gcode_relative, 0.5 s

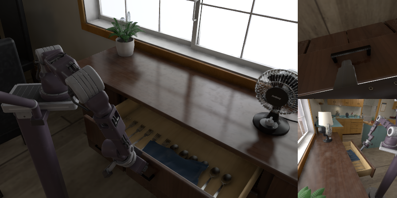R 417 -169 88, 39 39 -84, -71 71 0, 0. Camera 387 -815 856, 6 82 -57, 100 -7 0

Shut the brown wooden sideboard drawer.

G91 G1 X24.4 Y24.6 Z0.2
